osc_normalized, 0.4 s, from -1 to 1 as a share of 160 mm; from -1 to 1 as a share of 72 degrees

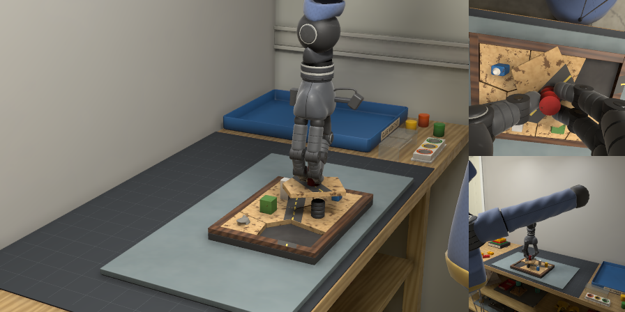R 565 28 128, 0 1 -100, -45 89 1, 13, tips 0 -18 175, 15 18 177, -15 16 177. Camera -421 1004 661, 74 -58 -34, -63 -78 -1

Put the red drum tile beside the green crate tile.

[-0.195, 0.445, -0.071, -0.002, 0.001, -0.381, 1.00, 0.000, 0.000, 0.000, 0.000, 0.000, 0.000, 0.000, 0.000, 0.000]
